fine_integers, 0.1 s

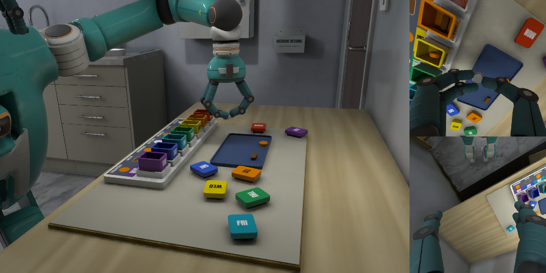R 370 -36 307, 0 0 -100, 0 100 0, 126, tips 0 -75 146, 12 74 147, -12 74 147. L 415 457 77, 1 0 -100, 63 77 1, 8, tips 0 15 129, 12 -14 131, -12 -6 130. Base. Camera 923 -162 310, -65 69 -33, 73 68 -3
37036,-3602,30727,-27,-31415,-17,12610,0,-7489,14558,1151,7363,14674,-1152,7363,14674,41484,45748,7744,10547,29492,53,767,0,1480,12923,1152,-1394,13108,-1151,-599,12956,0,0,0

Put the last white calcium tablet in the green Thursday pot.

37044,-3597,30725,-26,-31419,-19,12610,0,-7487,14559,1152,7360,14675,-1151,7360,14675,38648,41051,7629,10549,29513,-54,0,0,1033,12724,1151,-847,12853,-1151,-446,12853,7,2,0
